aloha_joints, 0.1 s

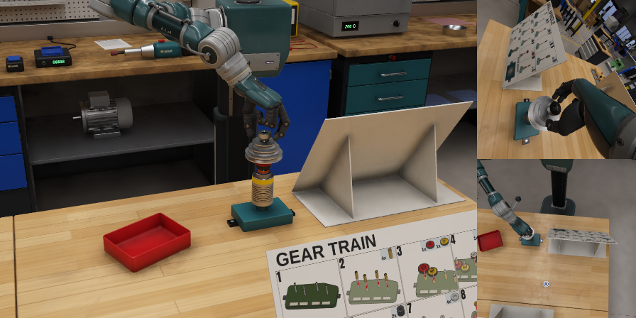R joints 123 44 -126 101 128 -41 -28, 540 -80 1091, 0 -1 -100, 41 91 0, 45, tips 15 16 125, 24 76 125, 6 76 125, -10 40 66, -22 40 59. Torso joints 737. Base. Camera 1737 -421 1583, -89 21 -41, 22 97 1
[2.145, 0.768, -2.204, 1.764, 2.230, -0.711, -0.493, 0.47, 0.015, 0.016, 0.125, 0.024, 0.076, 0.125, 0.006, 0.076, 0.125, -0.010, 0.040, 0.066, -0.022, 0.040, 0.059, 0.737, 0.000, 0.000, 0.000]

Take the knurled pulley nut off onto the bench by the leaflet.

[2.315, 0.696, -2.411, 1.871, 2.085, -0.515, -0.077, 0.47, 0.015, 0.016, 0.125, 0.024, 0.076, 0.125, 0.006, 0.076, 0.125, -0.010, 0.040, 0.065, -0.022, 0.040, 0.059, 0.736, 0.000, 0.000, 0.000]
